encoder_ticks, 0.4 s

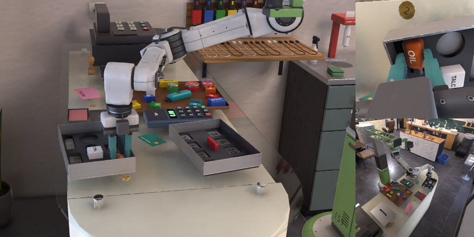R joints 15 72 -89 90 71 -91 -24, 864 235 1041, 0 0 -100, 99 14 0, 30. Torso joints 586. Base. Camera 951 1457 1660, -18 -90 -38, -98 19 3
2222,2862,1037,3076,2861,1012,1780,30,586,0,0,2048

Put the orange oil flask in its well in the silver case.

2226,2859,1036,3084,2859,1010,1784,30,586,0,0,2048
